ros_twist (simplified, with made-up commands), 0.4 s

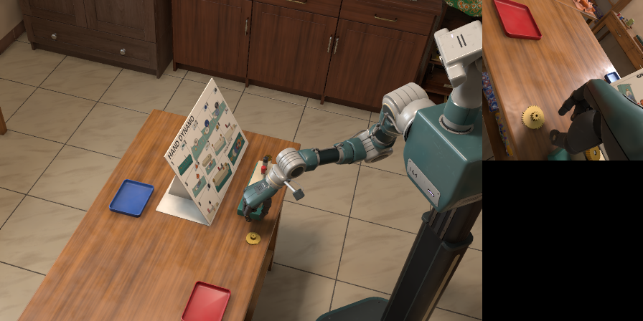R 411 -286 77, 0 -1 -100, 100 -2 0, 14, tips 15 26 125, 15 67 126, 6 44 75, -10 40 66, -22 39 60. Base. Camera 983 747 1481, -31 -64 -70, -92 39 6

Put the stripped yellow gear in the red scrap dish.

twist: {linear: {x: 0.035, y: 0.049, z: -0.030}, angular: {x: 0.00, y: -0.01, z: 0.18}}
gripper: {position: 0.010}
thumb: {thumb_x: -0.002, thumb_y: 0.006, thumb_z: -0.001}
index: {index_x: 0.002, index_y: -0.006, index_z: -0.001}
middle: {middle_x: 0.001, middle_y: 0.001, middle_z: 0.001}
ring: {ring_x: 0.001, ring_y: 0.000, ring_z: 0.001}
little: {little_x: 0.002, little_y: 0.000, little_z: 0.000}
cmd_vel: {linear: {x: 0.000, y: 0.000}, angular: {z: 0.000}}
